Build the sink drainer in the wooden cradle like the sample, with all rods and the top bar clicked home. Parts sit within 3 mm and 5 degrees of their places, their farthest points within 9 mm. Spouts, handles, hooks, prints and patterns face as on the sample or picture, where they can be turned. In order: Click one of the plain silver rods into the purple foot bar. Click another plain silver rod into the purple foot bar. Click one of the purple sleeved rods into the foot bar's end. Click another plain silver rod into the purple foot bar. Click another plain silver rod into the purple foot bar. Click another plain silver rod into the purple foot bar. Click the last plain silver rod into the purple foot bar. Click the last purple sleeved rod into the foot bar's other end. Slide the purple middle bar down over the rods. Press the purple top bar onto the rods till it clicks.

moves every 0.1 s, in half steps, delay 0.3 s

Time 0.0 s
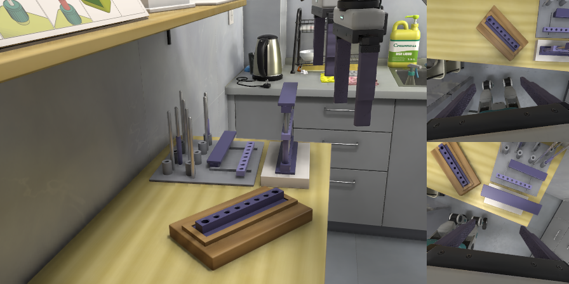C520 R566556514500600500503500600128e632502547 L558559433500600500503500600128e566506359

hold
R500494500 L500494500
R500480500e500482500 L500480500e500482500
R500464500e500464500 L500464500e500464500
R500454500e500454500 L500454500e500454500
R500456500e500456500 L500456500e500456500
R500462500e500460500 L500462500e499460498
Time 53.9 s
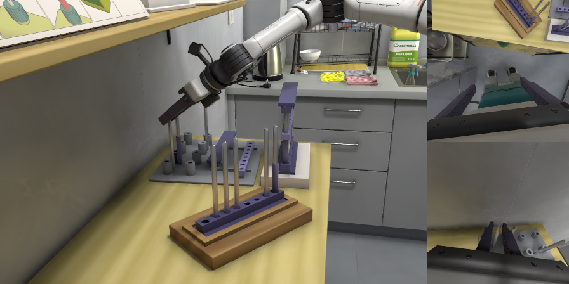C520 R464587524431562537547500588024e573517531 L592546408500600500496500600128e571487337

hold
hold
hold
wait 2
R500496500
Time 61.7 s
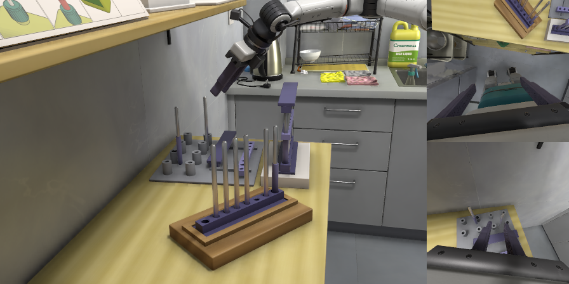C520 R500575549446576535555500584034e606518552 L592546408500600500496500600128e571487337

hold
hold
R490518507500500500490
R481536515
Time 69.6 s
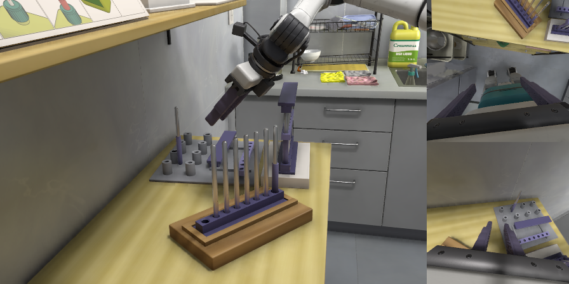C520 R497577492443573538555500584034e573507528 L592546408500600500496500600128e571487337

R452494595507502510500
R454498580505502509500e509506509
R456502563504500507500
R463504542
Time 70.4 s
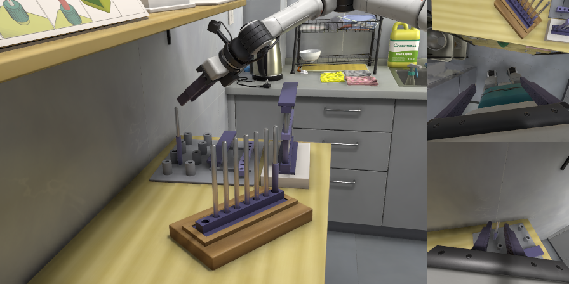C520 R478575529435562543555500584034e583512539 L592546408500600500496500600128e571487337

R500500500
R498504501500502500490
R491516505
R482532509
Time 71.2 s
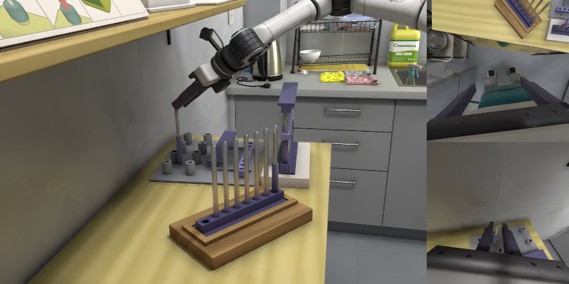C520 R473580532435562544556500583024e580514537 L592546408500600500496500600128e571487337

R494512505
hold
R500500500
R500500500500500500475
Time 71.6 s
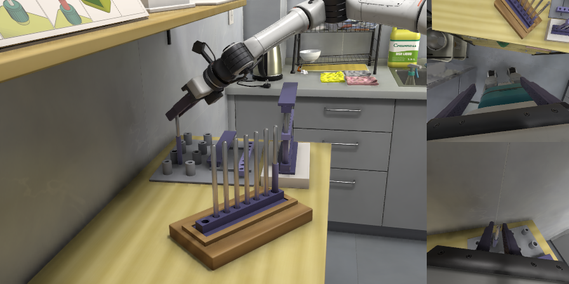C520 R469587535435562544556500583024e576517534 L592546408500600500496500600128e571487337

hold
R500500500
hold
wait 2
R500496500
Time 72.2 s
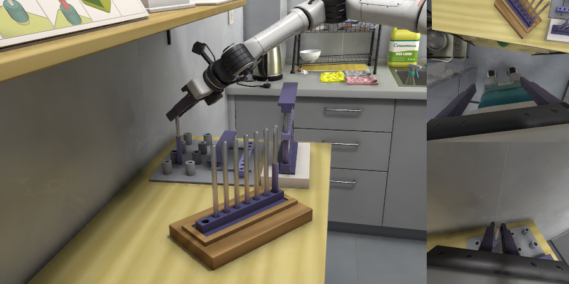C520 R469588535435562543556500583009e576518534 L592546408500600500496500600128e571487337

R500484500
R500466500
R500446496
R502434487
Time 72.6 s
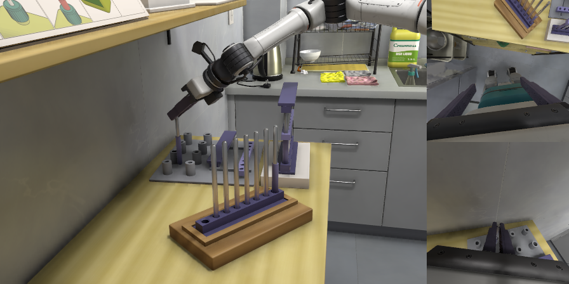C520 R468587535435562543556500583008e576518534 L592546408500600500496500600128e571487337

R509438457500504500500
R516452426500506500500
R517472408502506499500e472472463
R518488400500506500500
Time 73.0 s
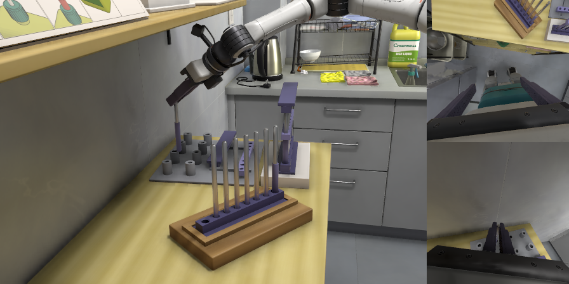C520 R469575533435562544556500583008e578514535 L592546408500600500496500600128e571487337

R520498400500506500500
R521498401500506500500
R519498402500506500500
R520498400500506500500
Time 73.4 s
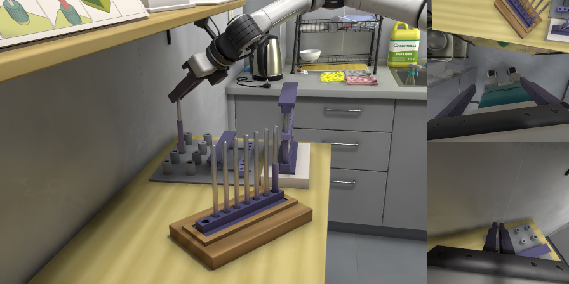C520 R473570512437562547560500580008e573508528 L592546408500600500496500600128e571487337

R520498400500506500500
R521498401500508500500
R519498402500508500500
R518498400499506498500
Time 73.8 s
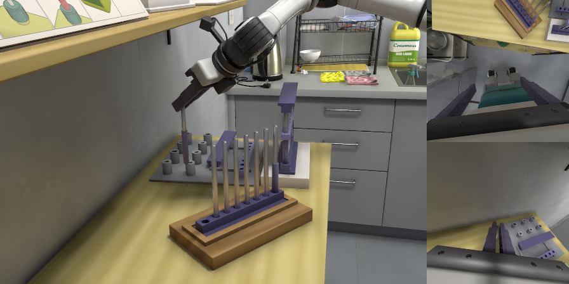C520 R477569491439562550563500577008e564507516 L592546408500600500496500600128e571487337

R520498400499506498500
R520498400500506500500
R519498402501506502500
R520498404
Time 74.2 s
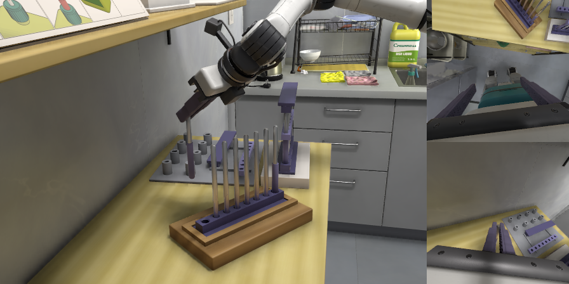C520 R482569469442562553567500574008e557507499 L592546408500600500496500600128e571487337

R517496415498504501500
R513498430498504501500
R510500450500502500500
R508500467500502500500
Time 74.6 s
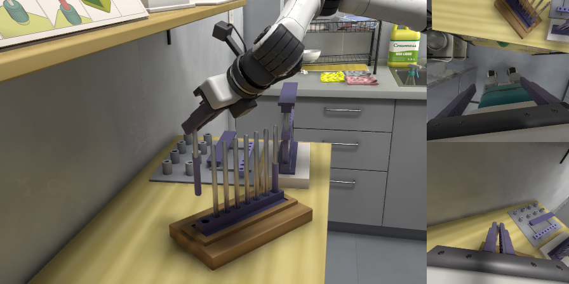C520 R486568448444562555570500571008e554508479 L592546408500600500496500600128e571487337

R502498483
hold
hold
hold
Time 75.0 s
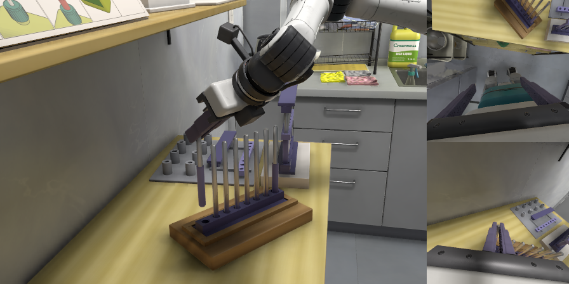C520 R488568438446562557572500569008e555510467 L592546408500600500496500600128e571487337

R507514496
R512530494
R508534494
R504530498
R500530500
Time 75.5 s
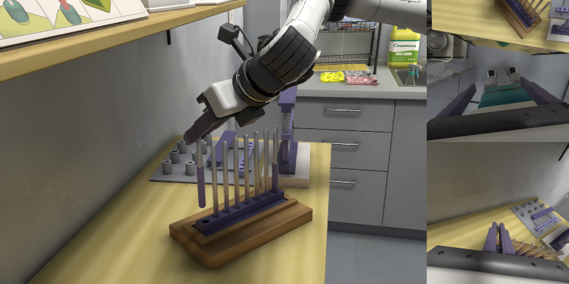C520 R489569437446562556572500569008e555511466 L592546408500600500496500600128e571487337

R500534500
R500536500
R500536500
R500526500
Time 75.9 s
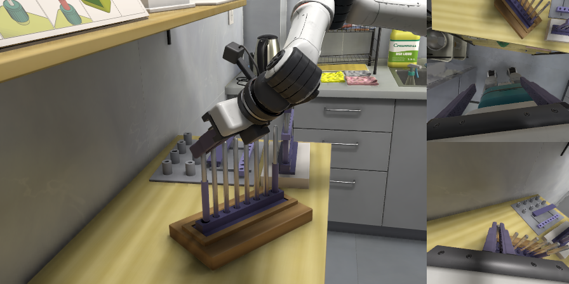C520 R490576436446562557572500569008e554514465 L592546408500600500496500600128e571487337

hold
hold
R499524503
R501522502
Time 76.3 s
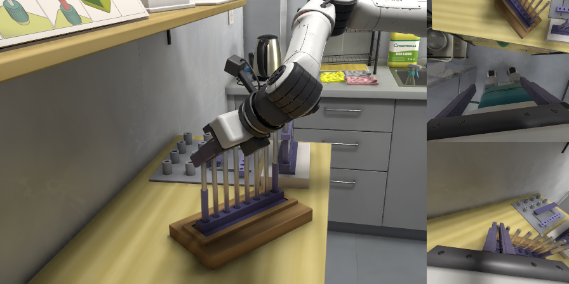C520 R490580436445561557573501569008e554517464 L593546408500600500496500600128e571487337

R499514503
R499504503500500496510
R501502502501500497508
hold
